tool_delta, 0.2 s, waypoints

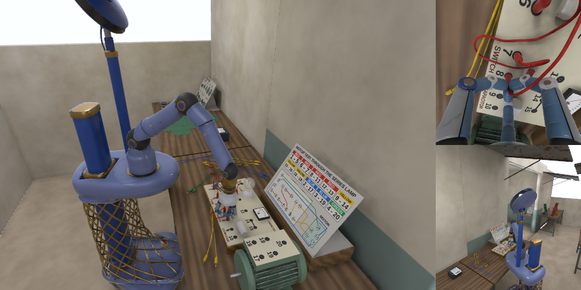R 51 833 841, -1 100 0, 99 1 12, 2, tips 0 -10 132, 8 5 133, -7 4 132. Base. Camera 909, 0 48 88, 100 -1 0

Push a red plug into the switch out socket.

R500500499500500500523t500487501i511506500m488507500 B500500500
